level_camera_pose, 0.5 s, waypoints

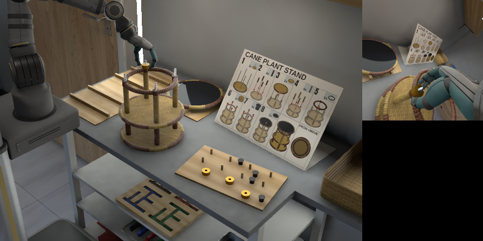R -123 757 1577, 0 100 0, 95 0 -33, 34, tips 12 16 105, 18 63 105, 4 63 105. Base. Camera 1005, 0 53 84, 100 -1 0
R469689644500600500595500467034t500500500i500500500m500500500 B500500500

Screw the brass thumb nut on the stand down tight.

R469691644500600500598500520035t500499500i500499500m500501500
